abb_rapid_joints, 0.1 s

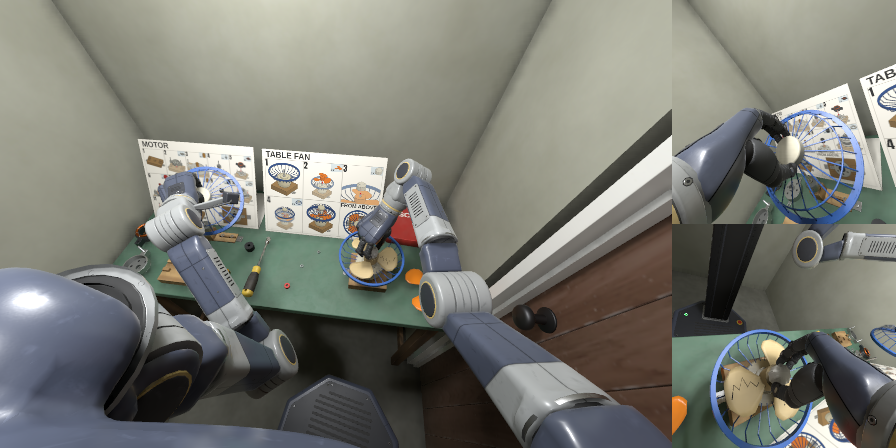R joints -20 60 2 30 30 -110 -120, 498 31 147, 0 1 -100, -82 57 0, 25, tips 16 26 124, 24 67 125, 5 67 125, -10 43 56, -22 42 51. L joints -17 16 64 119 -3 -57 -8, 437 499 291, 42 34 -84, -57 -62 -54, 38, tips 13 -20 124, 24 -73 125, 7 -72 126, -10 -43 56, -22 -42 51. Torso joints 704. Base. Camera 106 23 739, 60 18 -78, 29 -96 0
T_ROB_R: MoveAbsJ [-20.4,59.9,1.8,29.8,30.1,-110.1,-120.2], vmax, fine, tool0;
T_ROB_R: g_MoveTo 25.3;
T_ROB_R: Set_thumb [15.6,26.5,123.9];
T_ROB_R: Set_index [23.9,66.6,125.3];
T_ROB_R: Set_middle [5.4,67.1,125.1];
T_ROB_R: Set_ring [-10.4,43.0,55.7];
T_ROB_R: Set_little [-22.1,42.1,50.7];
T_ROB_L: MoveAbsJ [-17.2,15.9,63.7,119.5,-3.4,-56.7,-8.2], vmax, fine, tool0;
T_ROB_L: g_MoveTo 37.5;
T_ROB_L: Set_thumb [13.4,-20.3,124.1];
T_ROB_L: Set_index [23.8,-73.4,125.5];
T_ROB_L: Set_middle [6.6,-72.1,125.5];
T_ROB_L: Set_ring [-10.3,-42.7,56.0];
T_ROB_L: Set_little [-22.0,-42.0,50.7];
Set_torso [704.2];
Set_base [0.0,0.0,0.0];

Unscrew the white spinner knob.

T_ROB_R: MoveAbsJ [-20.5,60.0,1.7,29.7,29.9,-110.0,-119.6], vmax, fine, tool0;
T_ROB_R: g_MoveTo 12.7;
T_ROB_R: Set_thumb [16.1,25.4,123.9];
T_ROB_R: Set_ring [-10.6,43.3,55.6];
T_ROB_R: Set_little [-21.4,41.3,51.4];
T_ROB_L: MoveAbsJ [-17.2,16.0,63.6,119.4,-3.4,-56.7,-8.3], vmax, fine, tool0;
T_ROB_L: g_MoveTo 22.3;
T_ROB_L: Set_thumb [19.3,-63.2,107.1];
T_ROB_L: Set_index [21.0,-50.6,119.2];
T_ROB_L: Set_middle [6.0,-50.7,117.5];
T_ROB_L: Set_ring [-10.4,-43.0,55.9];
T_ROB_L: Set_little [-21.5,-41.6,50.9];
